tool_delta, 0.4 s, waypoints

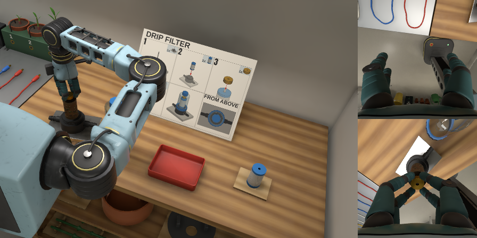R -276 735 835, 0 100 0, 51 0 -86, 8, tips 19 -12 130, 19 12 130, -19 12 130, -19 -12 131. L -614 663 752, 0 100 0, 97 0 -23, 112, tips 19 66 131, 19 -66 131, -19 -66 131, -19 66 131. Base. Camera 896, 8 69 72, 99 -11 0

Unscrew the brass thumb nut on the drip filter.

R500500500500500572508t500496501i500504501m500504500r500496500 L500500500 B500500500
